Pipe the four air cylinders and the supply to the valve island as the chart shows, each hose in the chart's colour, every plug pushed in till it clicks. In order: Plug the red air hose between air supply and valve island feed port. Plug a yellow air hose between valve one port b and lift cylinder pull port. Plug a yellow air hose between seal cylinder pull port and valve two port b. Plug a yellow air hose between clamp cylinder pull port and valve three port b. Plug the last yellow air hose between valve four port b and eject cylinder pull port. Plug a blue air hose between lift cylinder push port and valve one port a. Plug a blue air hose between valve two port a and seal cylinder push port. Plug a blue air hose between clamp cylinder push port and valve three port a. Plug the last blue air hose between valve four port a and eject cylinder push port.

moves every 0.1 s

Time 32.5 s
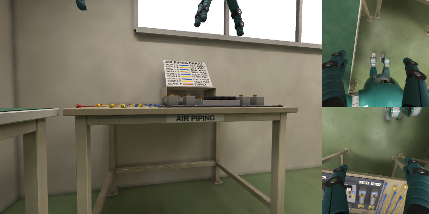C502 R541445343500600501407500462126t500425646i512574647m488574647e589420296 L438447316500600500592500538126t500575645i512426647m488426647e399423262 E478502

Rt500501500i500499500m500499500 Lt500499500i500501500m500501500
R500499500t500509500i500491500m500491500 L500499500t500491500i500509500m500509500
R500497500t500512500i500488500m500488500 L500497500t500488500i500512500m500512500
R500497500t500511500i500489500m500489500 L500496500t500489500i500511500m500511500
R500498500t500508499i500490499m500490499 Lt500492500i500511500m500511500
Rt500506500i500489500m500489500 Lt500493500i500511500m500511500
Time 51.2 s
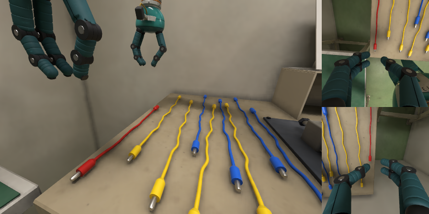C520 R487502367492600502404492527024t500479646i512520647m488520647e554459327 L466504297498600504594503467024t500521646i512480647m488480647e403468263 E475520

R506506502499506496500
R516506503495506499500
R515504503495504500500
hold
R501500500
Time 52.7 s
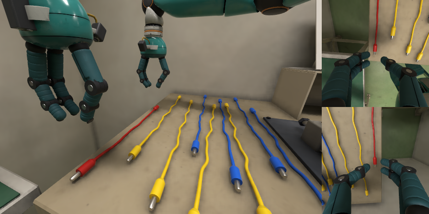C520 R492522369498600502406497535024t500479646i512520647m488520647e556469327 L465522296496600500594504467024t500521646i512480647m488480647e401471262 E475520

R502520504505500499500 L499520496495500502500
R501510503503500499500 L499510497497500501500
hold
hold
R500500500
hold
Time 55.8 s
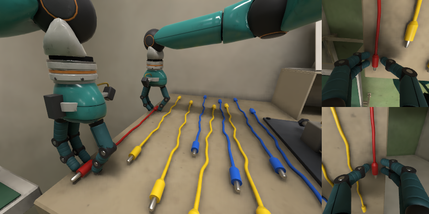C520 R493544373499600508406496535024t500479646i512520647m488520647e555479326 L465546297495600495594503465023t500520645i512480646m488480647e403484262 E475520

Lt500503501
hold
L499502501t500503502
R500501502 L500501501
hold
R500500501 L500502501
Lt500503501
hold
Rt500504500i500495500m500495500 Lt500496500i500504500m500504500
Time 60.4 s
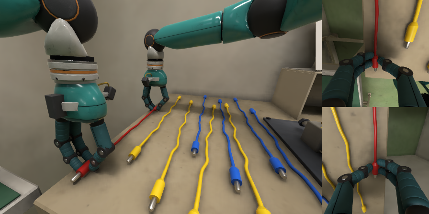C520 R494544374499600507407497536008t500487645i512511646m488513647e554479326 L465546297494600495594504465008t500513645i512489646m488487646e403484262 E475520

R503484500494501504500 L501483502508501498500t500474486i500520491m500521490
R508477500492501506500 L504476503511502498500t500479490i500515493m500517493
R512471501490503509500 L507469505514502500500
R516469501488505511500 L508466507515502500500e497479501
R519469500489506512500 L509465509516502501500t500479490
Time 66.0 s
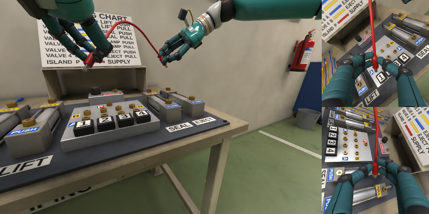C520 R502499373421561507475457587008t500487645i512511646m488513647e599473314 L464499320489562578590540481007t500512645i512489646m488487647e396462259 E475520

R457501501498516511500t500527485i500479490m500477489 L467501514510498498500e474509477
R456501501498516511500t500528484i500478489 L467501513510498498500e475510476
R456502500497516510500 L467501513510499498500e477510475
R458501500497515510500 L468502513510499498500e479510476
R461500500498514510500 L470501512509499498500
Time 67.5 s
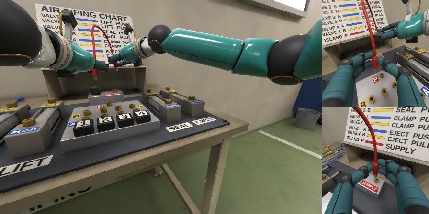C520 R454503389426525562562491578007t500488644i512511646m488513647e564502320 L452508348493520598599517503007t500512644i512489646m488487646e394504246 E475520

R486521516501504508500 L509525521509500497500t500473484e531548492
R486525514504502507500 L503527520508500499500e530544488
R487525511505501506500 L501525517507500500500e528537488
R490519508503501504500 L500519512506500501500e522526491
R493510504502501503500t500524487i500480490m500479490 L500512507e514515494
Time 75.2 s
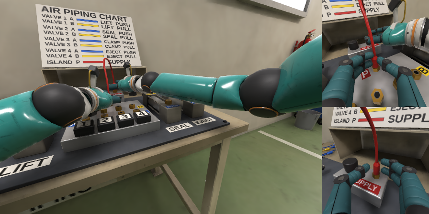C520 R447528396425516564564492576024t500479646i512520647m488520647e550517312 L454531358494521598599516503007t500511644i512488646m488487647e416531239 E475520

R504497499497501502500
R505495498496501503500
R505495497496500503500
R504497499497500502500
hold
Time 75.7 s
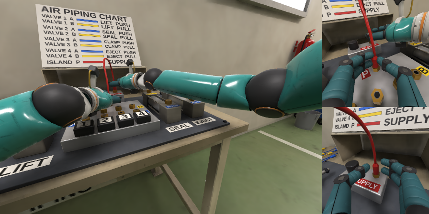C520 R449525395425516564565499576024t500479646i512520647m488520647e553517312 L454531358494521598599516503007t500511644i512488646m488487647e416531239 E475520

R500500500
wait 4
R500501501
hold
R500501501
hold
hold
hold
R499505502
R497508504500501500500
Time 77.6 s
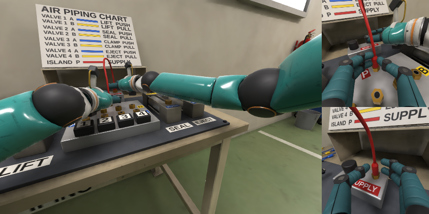C520 R447528397425516565565499576024t500479646i512520647m488520647e549517312 L454531358494521598599516503007t500511644i512488646m488487647e416531239 E475520

hold
Rt500505500i500495500m500495500
Rt500505500i500495500m500495500
Rt500500499i500495500m500495500
Rt500499500i500495500m500499500
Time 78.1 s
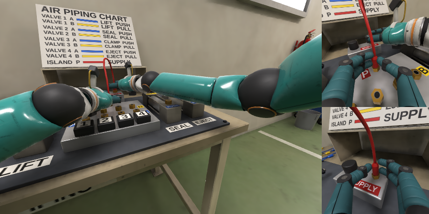C520 R447528397425516565565499576013t500484646i512514647m488515647e549517312 L454531358494521598599516503007t500511644i512488646m488487647e416531239 E475520

Ri500495500
Ri500495500m500501500
Rt500506498i500496498m500495498
Rt500515494i500490495m500488496
Rt500516493m500488495
Rt500517492i500488494m500487495
Rt500519491i500485493m500484493
Rt500520490i500484493m500483493
hold
Rt500523488i500482491m500481491
Rt500526486i500480490m500479490
R500501501t500528484i500478488m500477489
R500503501
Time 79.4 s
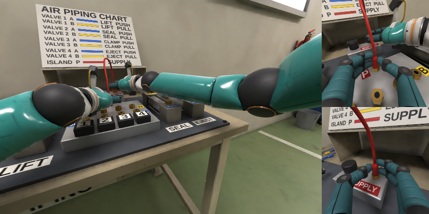C520 R447528397425516565565499576008t500486644i512509646m488513646e549516312 L454531358494521598599516503007t500511644i512488646m488487647e416531239 E475520

R500506500
R500512500
R500517501499500500500
R500521501
R501522500
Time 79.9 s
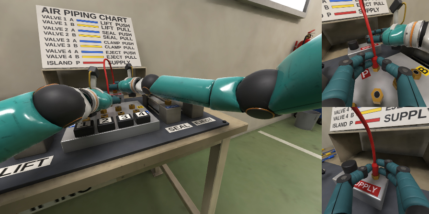C520 R447528397425513564565499576008t500486644i512509646m488513646e548517312 L453532358493521598599516503007t500511644i512488646m488487647e415531240 E475520

R501522500
hold
hold
R501516501
R500510501
R500504500
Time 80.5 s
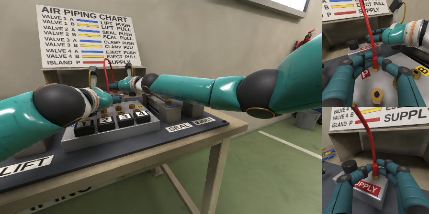C520 R447528397425514564565499576008t500486644i512509646m488513646e548517312 L454531358493521598599516503007t500511644i512488646m488487647e416531240 E475520

R500499500e504495504
R500498500
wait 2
Rt500524487i500481490m500479490 Lt500476486i500519491m500521490
Rt500513494i500492495m500490495 Lt500489494i500509496m500510495
Rt500499500i500506500m500502500 L500504500t500504500i500496500m500498499
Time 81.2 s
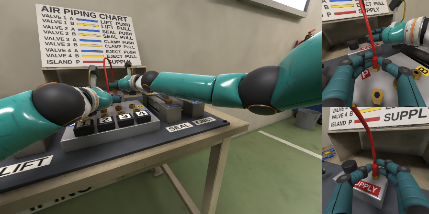C520 R447528397425517565565499576008t500486644i512509646m488513646e550516313 L454531357494521598599516503007t500512644i512488646m488487647e416531239 E475520

Rt500493501i500511500m500507500 Lt500509501i500492501m500493500
Rt500492501i500511501m500507500 Lt500510501i500492501m500493500
Rt500493501m500506500 Lt500508501i500493501m500494500
Rt500498501i500503501m500502501 Lt500503500i500497500m500498500
R500503500 Li500499500
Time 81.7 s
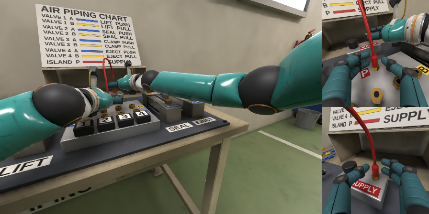C520 R447527397425516564565500576026t500478646i512521647m488521647e550515313 L454532357494522597599516503026t500522645i512479646m488479646e416531239 E475520

Rt500501500i500499500m500499500 Lt500499500i500501500
R500502500 L500499500
hold
L500498499
R503501498 L500497496
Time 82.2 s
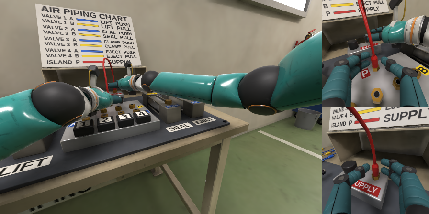C520 R447527397425516564565500576024t500479646i512520647m488520646e549516313 L454532357494522597599516503024t500521645i512480646m488480646e415530239 E475520

R507498494 L500496491
R513494490 L500494484
R517490487 L500490478e489502489
R521484485 L501484474
R522476482 L501476472
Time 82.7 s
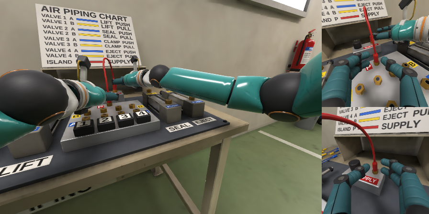C520 R456522390425516565565500576024t500479645i512520647m488520646e560518311 L454525346494522597599516503024t500521645i512480646m488480646e411531235 E475520

R521471482501499499500 L497470472500500501500
R519470483502496496500 L490468474498500502500e479488496
R515471485504493493500 L480470477496500504500e472481497
R511475487506490490500 L471471480495500507500e468476496
R508478488507489488500 L466474482494500508500e466473494
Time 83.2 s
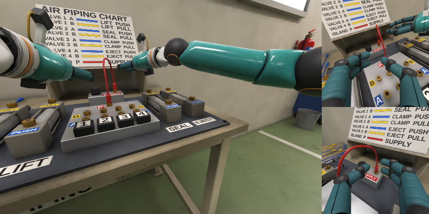C520 R464507382421521558556487582024t500479645i512520647m488520646e576507315 L444509333492527596597524501024t500521645i512480646m488480646e399525232 E475520

R508477488508488488500 L464473483494501508500e466469493
R508478488508488488500 L464473482493501509500e467467491
R508478488507488487500 L464473482493500509500e469466489
R508477488507488487500 L464473482493500508500e471464486
R509477489507488487500 L464473482494500508500e473464483
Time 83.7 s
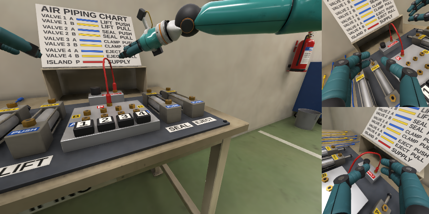C520 R468495376417531545535466587024t500479645i512520647m488520646e586477320 L426496324489536592593537497024t500521645i512480646m488480646e382507226 E475520

R509478489507488488500 L464474483494500509500e476464481
R508477489508489488500 L464474483493500509500e478464479
R507479490507490489500 L469476484494500507500e483468480
R505485492505491491500 L476482488495500505500e488476484
R503491495503494494500 L485489493497500503500e493485490
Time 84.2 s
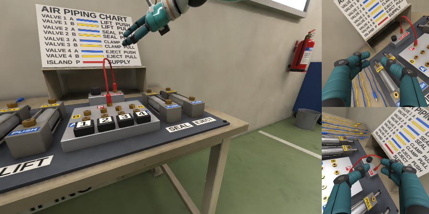C520 R472484370417544533508450586024t500479645i512520647m488520646e589460319 L408484316483544588586550492024t500521645i512480646m488480646e372490215 E475520

hold
R500499499 L499499500500500501500
hold
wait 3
L499501500
hold
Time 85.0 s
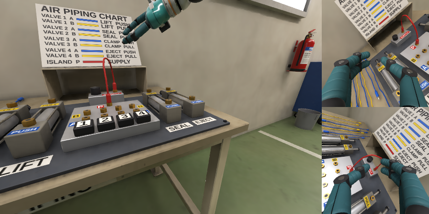C520 R472483370417545533506449586024t500479645i512520647m488520646e589459319 L407483315483545588586551491024t500521645i512480646m488480646e371488214 E475520

hold
hold
B502501503
B506505510
B512510521
B518516533
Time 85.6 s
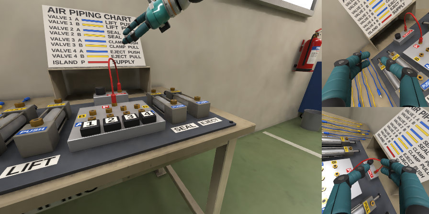C520 R472483370417545533507449586024t500479645i512520647m488520646e588459319 L407483315482544588586551491024t500521645i512480646m488480646e370488214 E475520

B523521544
B528525553
B532529561
B536532567
B538535573
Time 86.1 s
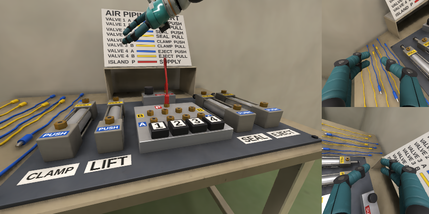C520 R472483370417545533506449586024t500479645i512520647m488520646e582459322 L407483315482544588586551491024t500521645i512480646m488480646e368488212 E475520

B540538577
B541539579
B541539580
B540538578
B538536575
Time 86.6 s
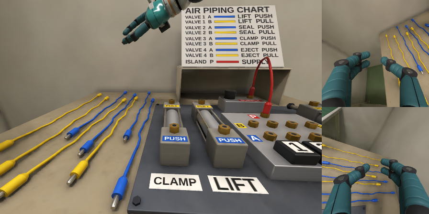C520 R472483370417545533506449586024t500479645i512520647m488520646e588459319 L407483315483545588586551491024t500521645i512480646m488480646e371488214 E475520

B536534570
B533530563
B530526556
B525522548
B520517537
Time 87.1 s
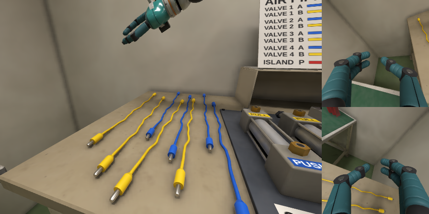C520 R472483370417545533506449586024t500479645i512520647m488520646e589459319 L407483315483545588586551491024t500521645i512480646m488480646e371488214 E475520

B514512526
B508507515
hold
hold
hold
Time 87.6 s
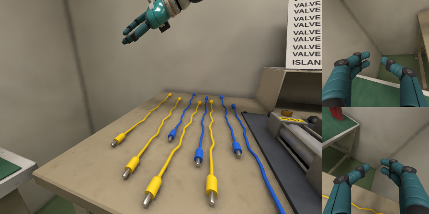C520 R472483370417545533506449586024t500479645i512520647m488520646e589459319 L407483315483545588586551491024t500521645i512480646m488480646e371488214 E475520

hold
hold
hold
hold
R505502501500499498500 L506502498498500500500
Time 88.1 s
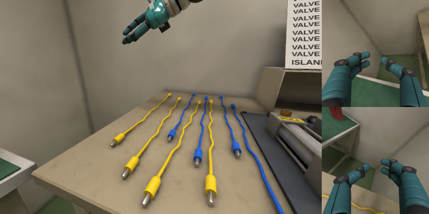C520 R472483370417545533506449586024t500479645i512520647m488520646e589459319 L407483315482545588586551491024t500521645i512480646m488480646e371488214 E475520

R510505503501497495500 L513506496496500499500
R518510506501494492500 L524510494492500498500
R525513508501491489500 L532514492489500498500
R530515510501490487500 L539516491487500498500
R531516509501489486500 L541517490486500497500
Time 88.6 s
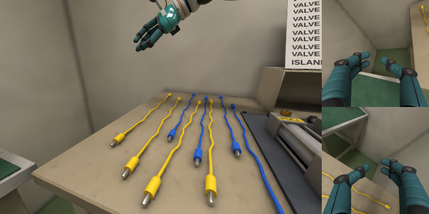C520 R481488372421556525491448585024t500479645i512520647m488520646e591461318 L419488312484556581587547485024t500521645i512480646m488480646e375488226 E475520

R531517509502488485500 L542518489485500497500e519496540
R531517509502488485500 L542518489485500497500e517484537
R531517509501489485500 L542517490486500497500e516473533
R531517509501489485500 L542518490486500497500e517468531
R530517509502489485500 L542518489485500497500e518468529
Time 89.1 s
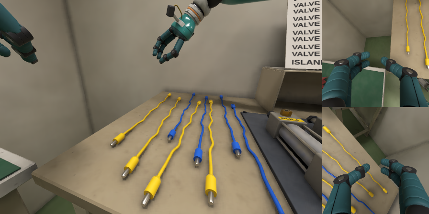C520 R500498377437577510457454578024t500479645i512520647m488520646e590461319 L444499305487577562589537473024t500521645i512480646m488480646e384479246 E475520

R531518509502489485500 L542518489485500497500e522472529
R531516509502489485500 L542517490486500497500e525476528
R530518509501489485500 L542519490486501496500e528485526
R530518509501489485500 L541518490485501496500e530497525
R530517509502489485500 L542518489485500497500e533498525
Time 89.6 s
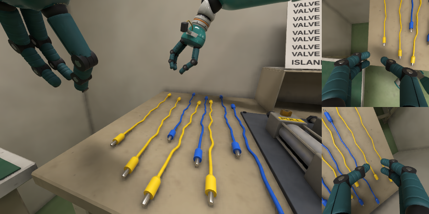C520 R518508381458591501431468565024t500479645i512520647m488520646e585462321 L466509299491592539591524465024t500521645i512480646m488480646e399469261 E475520

R530518509502489485500 L543518489486500497500e533496523
R531517509502489485500 L542518490486500497500e534501520
R531518508502489485500 L541519490486500497500
R529518508502490485500 L540519490486500497500
R525523508503491487500 L534523490487500497500
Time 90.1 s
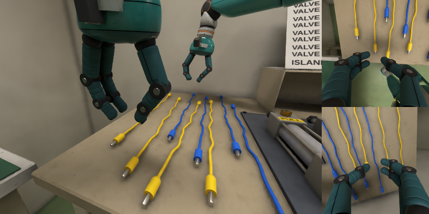C520 R535518386485599498413488548024t500479645i512520647m488520646e581463322 L488520292495599514592510461024t500521645i512480646m488480646e418471271 E475520

R521526508504493489500 L527526491488500499500
R514530507505496492500 L516530492490500500500
R508532506506498494500e502507500 L506532493492500501500
R504526504505499496500 L500526495494500502500
R502517503504500498500 L499517497
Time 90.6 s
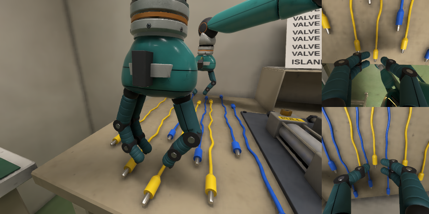C520 R542533389499600505409497540024t500479645i512520647m488520646e581466323 L496534288495600496592503460024t500521645i512480646m488480646e426481273 E475520

R501508502 L499508499499500501500
R500503500
L500500500
hold
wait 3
R501499499 L501499500
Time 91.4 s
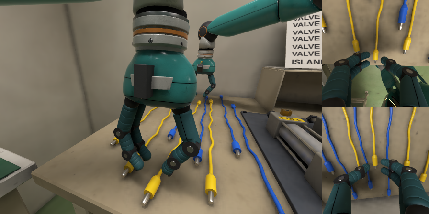C520 R542535390500600507409497541024t500479645i512520647m488520646e581467323 L496536288494600495592504460024t500521645i512480646m488480646e427482273 E475520

hold
hold
hold
R498508499 L500508500499501499500
R497515498 L500516500
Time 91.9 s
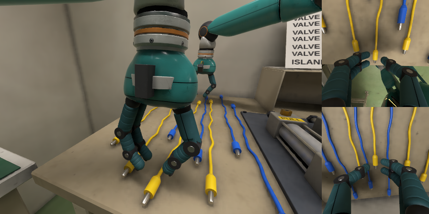C520 R542536390500600508409497541024t500479645i512520647m488520646e582468322 L496537288494600495591503459024t500521645i512480646m488480646e427483273 E475520

R497518498 L499518500
R498516499 L500516500
R499512500 L500513500
R500509500 L500509500
R500505500 L500505500
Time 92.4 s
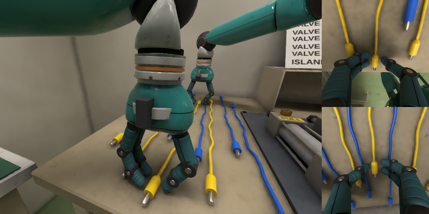C520 R541543389500600507409497541024t500479645i512520647m488520646e581471323 L496545287494600494591503459024t500521645i512480646m488480646e427487272 E475520

R500502500 L500502500
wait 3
R500502500 L500502500
L500503500
Lt500500501
Lt500501501
hold
hold
Rt500504500i500495500m500495500 Lt500496500i500505500m500504500
hold
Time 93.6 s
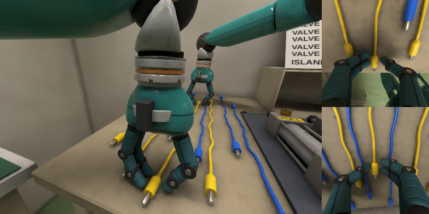C520 R542544389500600507409497541020t500481645i512518647m488518647e581471323 L496545288495600495591502459021t500519645i512481646m488481646e426488272 E475520

Ri500495500 Lt500496500m500504500
Rt500504500i500495500m500495500 Lt500496500i500504500m500504500
Rt500504500i500495500m500495500 Lt500496500i500504500m500504500
Rt500504500i500495500m500495500 Lt500496500i500504500m500505500
Rt500499500i500495500m500500499 Lt500498500i500504500m500502500
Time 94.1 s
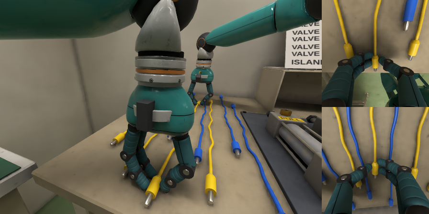C520 R542544389500600508409497541011t500484646i512512647m488513647e581471323 L497545288495600495591502459012t500515645i512487646m488486647e426488272 E475520

Rt500501500i500499500m500498500 Lt500501500i500504500m500499500
Rt500512495i500492496m500490496 Lt500499500i500499500m500501500
R500503500t500523489i500484492m500481492 Lt500489495i500507497m500510496
Rt500530483i500478488m500476488 Lt500477489i500515493m500518492
Lt500471483i500522489m500523488
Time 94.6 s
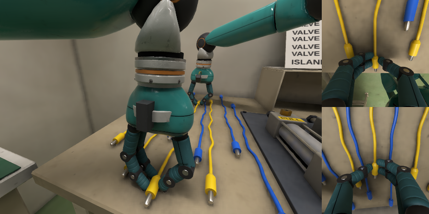C520 R541544389500600508409497541008t500486644i512510646m488512646e581472323 L496545288495600495591502459009t500513644i512489646m488487646e426488272 E475520

Lt500473485m500523489
Li500521490
Rt500527485
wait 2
R500498500499501501500 L500498500501500499500e498495500
R501493500497501502500 L499493500503500499500
R501482500494501504500t500525486i500480490m500478489 L497482501507501498500t500476487i500519492m500521491
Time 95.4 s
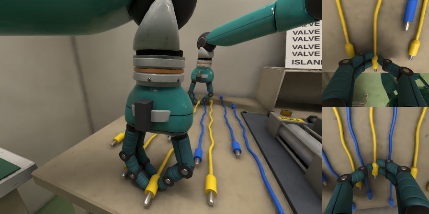C520 R541543389499600506409496541007t500486644i512510646m488512646e581471323 L496545287495600496591503459007t500512644i512489645m488487646e426486272 E475520

R500473499492501506500t500520490i500485493m500483492 L495472502510501498500t500481491i500514494m500516493
R497464499491503508500t500519491m500483493 L490461504513501498500
R495458499490504511500 L485455505515502499500
R493455499490505513500 L481452507516503500500t500481491
R493455498491506513500 L480453508516502501500t500478489i500517493m500519492
